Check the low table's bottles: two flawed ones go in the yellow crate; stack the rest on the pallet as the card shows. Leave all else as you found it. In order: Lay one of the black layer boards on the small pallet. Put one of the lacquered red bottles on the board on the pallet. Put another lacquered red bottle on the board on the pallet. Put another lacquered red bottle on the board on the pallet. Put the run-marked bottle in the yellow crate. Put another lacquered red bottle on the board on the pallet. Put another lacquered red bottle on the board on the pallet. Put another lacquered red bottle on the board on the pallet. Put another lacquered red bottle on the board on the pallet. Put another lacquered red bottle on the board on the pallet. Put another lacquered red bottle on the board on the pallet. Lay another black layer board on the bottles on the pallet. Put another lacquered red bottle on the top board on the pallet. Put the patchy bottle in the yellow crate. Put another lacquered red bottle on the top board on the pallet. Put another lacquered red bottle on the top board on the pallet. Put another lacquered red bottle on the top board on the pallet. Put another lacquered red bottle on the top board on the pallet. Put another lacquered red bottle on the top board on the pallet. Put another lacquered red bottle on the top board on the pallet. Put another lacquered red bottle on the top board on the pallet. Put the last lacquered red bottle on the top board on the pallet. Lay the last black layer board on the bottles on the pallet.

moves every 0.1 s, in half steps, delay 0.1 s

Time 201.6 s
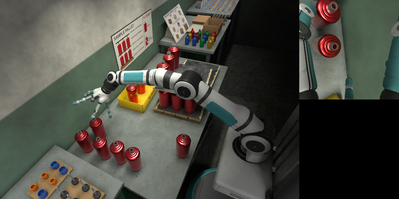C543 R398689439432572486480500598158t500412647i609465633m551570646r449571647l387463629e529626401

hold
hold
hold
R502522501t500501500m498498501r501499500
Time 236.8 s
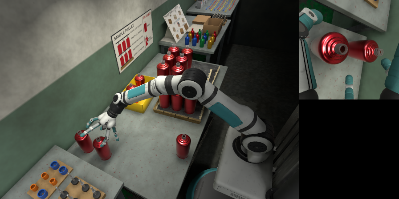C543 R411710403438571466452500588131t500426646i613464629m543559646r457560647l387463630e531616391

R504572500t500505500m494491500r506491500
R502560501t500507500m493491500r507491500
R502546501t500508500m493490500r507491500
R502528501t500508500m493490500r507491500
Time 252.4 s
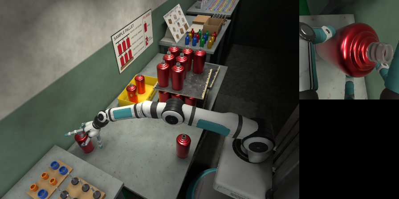C543 R380728415430571495493500600079t500450647i612464630m528540647r475536647l388463629e517650389

Rt500532488i494502505m480470486r518474487l506502505
Rt500534487i494502505m479471487r518475488l506502505
Ri494502505l506502505
R503494499i494502504l506502504
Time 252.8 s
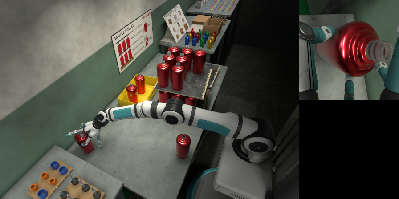C543 R380728416430571495493500600075t500450646i605466635m527537647r477533646l395466636e517651389

R506472502i494502504r518474487l506502504
R511446505i493502504l506502504
R527418513499502502500i493502504m482470486l507502504
R546408517499504502500i493502504r519476487l507502504
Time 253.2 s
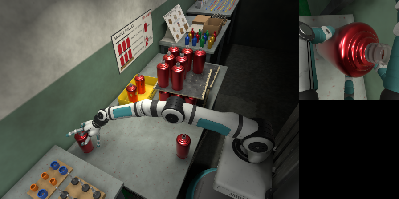C543 R382722416430571495493500600074t500450646i598468640m525538647r476532646l402468641e519641390

R560406521499504502500
R569412522500504500500i495502503l505502502
R579422524500506500500
R587432524500506500500
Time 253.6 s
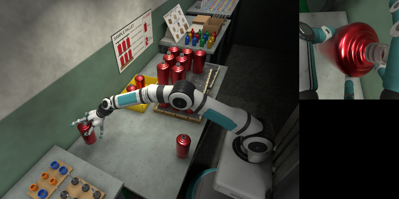C543 R395704420429571497496500600074t500450646i591470644m525538647r476532646l409470644e530617389

R595446525
R601458524498502499500
R604464523498502499500
R605466524500504500500
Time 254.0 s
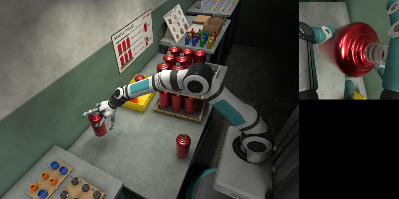C543 R415694425429571499499500600074t500450646i590471645m525538647r476532646l411471644e544600389

R606468523
R606468523i499500500m483470486r520476487l501500501
R605468524498502499500
R605468524498504499500
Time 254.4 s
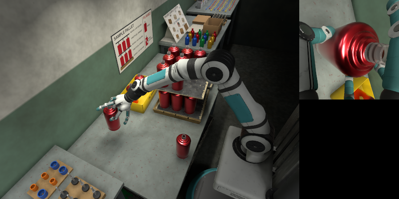C543 R437687430429570501501500600074t500450646i589471645m526537647r477533646l411471645e560589387

R605468524
R605468524500502500500
R604470523500502500500
R604468523
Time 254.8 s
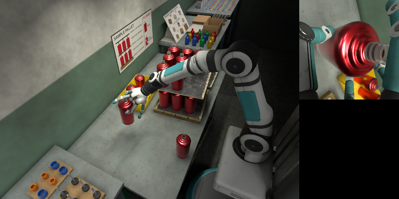C543 R460681435429570502503500600074t500450646i589471645m526537647r477533646l411471645e575581382

R604468523498502499500
R605468524498504499500
R605468524
R604468523501502498500
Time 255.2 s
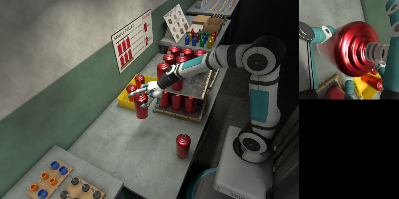C543 R482675440429571503505500600074t500450646i589471645m527537647r477533646l411471645e589577375

R604468523500504500500
R604468523
R605470524500502500500
R605470524
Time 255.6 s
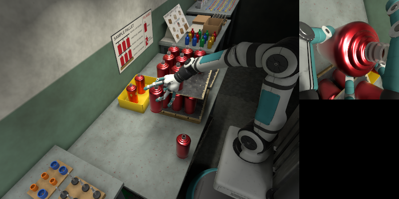C543 R504669445429570505507500600074t500450646i589471645m527537647r477533646l411471645e598576366

R605468524498502499500
R604468523498504499500
R604468526501504498500
R603470528501506498500
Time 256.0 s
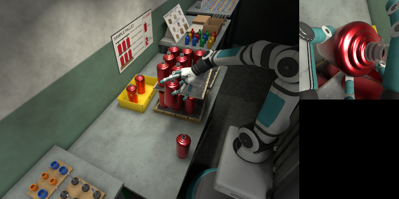C543 R527663450429570506509500600074t500450646i589471645m527537647r478533646l411471645e601576358

R601472536498510499500
R595474544498518499500
R585480556500528500500
R574486563500534500500m482470487r518477488
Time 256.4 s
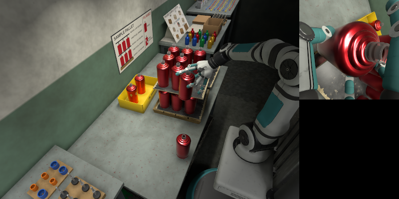C543 R548658458431571514519500598074t500450646i589471645m527537647r478533646l411471645e601576356

R558490565500536500500
R543494563500538500500
R532498561500540500500
R526500559500538500500
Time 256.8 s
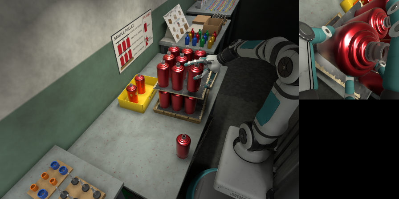C543 R560657474438571534548500588074t500450646i589471645m527537647r478533646l411471645e600576358

R522500559500538500500
R519500560500538500500
R517500558502538501500
R517500558503538499500
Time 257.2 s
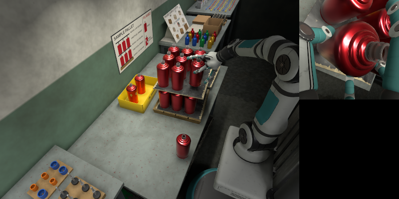C543 R564658485448571547568501573074t500450646i589471645m527537647r478533646l411471645e600575362

R517502556501538498500
R512504555500534500500
R506516551502522501500
R496530543502512501500
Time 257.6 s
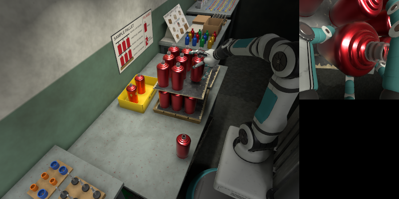C543 R567660499463571560585500553074t500450646i589471645m527537647r478533646l411471645e600576369

R494532527
R495526511
R499512502
hold
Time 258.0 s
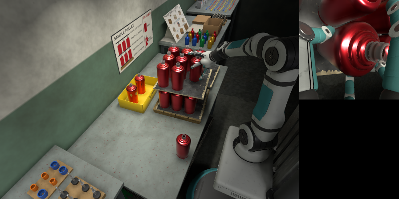C543 R566667503464571561586500551074t500450646i589471645m527537647r478533646l411471645e599576375

Rm481470486r516476488
hold
hold
hold
R500498500
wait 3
Rt500518496m490484495r509488496
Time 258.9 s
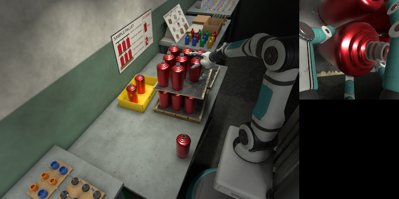C543 R566667503464571561586500551076t500449646i589471645m527537647r477533646l411471645e599576375

R501496498t500499500m500500501r500499500
R501494498m500501500r500501500
R501488498r500501500
R501472498t500501500m500500499r500501500
R502454497500498500500t500499500i502499499m501500500r499501500l498499499
R508436491500492500500t500495500i503499499m504503500r497504500l497499499
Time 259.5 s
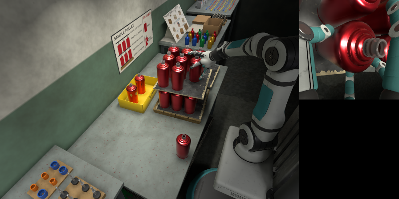C543 R566663503464571561586500551079t500448646i589471645m528540647r477534647l411471645e599576373

R515430484500482500500t500492500i513496493m506507499r492510500l487496493
R523430479500472500500t500490500i516495491m507509499r489513500l487496492
R529438473500466500500t500489500i515495490m507509499r489514500l487496492
R529452466500464500500t500489500i512496491m507509500r490512500l489496491
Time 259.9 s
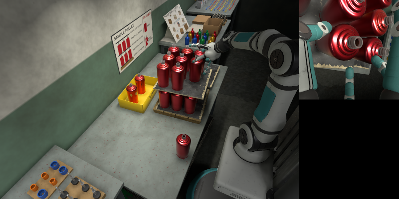C543 R570646498453571553575500567103t500437646i604466637m535547647r467546647l398467638e600576367

R526470459500464500500t500489500i508497493m507509500r492511500l490497492
R520498446498462499500t500489500m507510500r493510500l495499496
R515524436498462499500t500489500i502499498m507510500r493510500l497499498
R510548428497464501500t500489500i503499497m507510500r493509500l496499496
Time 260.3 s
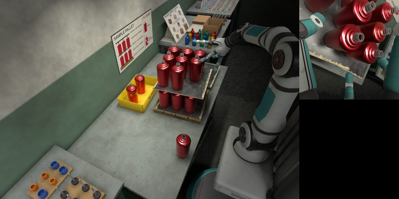C543 R575645487441571538554499584132t500423647i610464631m543559647r458559647l391465633e600575365

R504560422497464501500t500491501m507509500r493509500
R498560421498462499500t500493501i502500498m506509500r493509500l496499496
R492556424498462499500t500493500i502500498
R484550428498462499500t500497500l496499496
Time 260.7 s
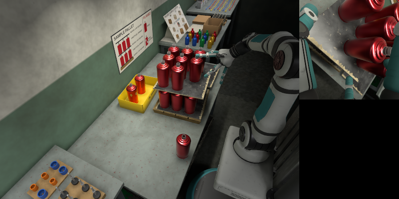C543 R574658469433571520529500596158t500412647i611464631m551570647r449570647l391465633e600575364

R477544431498462499500i503499497
R471538434498462499500t500502500
R466534438498464499500
R462532440500464500500
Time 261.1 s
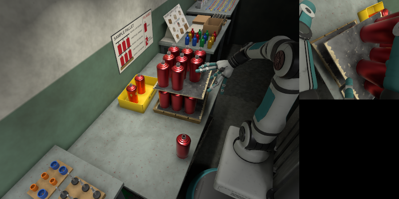C543 R569665456430572503504500600158t500412647i611464631m551571647r448571647l391465633e600575364

R459528441499462502500i502499498
R457528442497462501500
R457528442498464499500
R457528442500464500500i500500499
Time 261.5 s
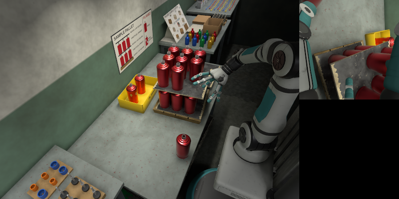C543 R560672443432572484477500597158t500412647i613463629m551571647r448571647l391465633e600575366

R458526440499464502500
R458528440499464502500
R457528442500462500500i503499497
R457526442500462500500i504499496
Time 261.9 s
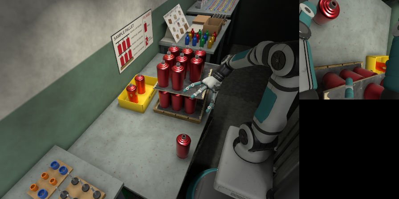C543 R551678429439571466451500587158t500412647i609464632m551571647r448571647l391465633e599576368

R457526442499464502500i504499496
R457528442499464502500i504499496
R457528442499464502500
R457526442499464502500
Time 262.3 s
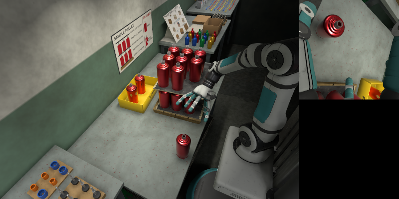C543 R541684415451571450429500570158t500412647i610464632m551571647r448571647l391465633e597576373

R458524443500466500500
R465520454500472500500
R475514468499480502500
R489508484499490502500
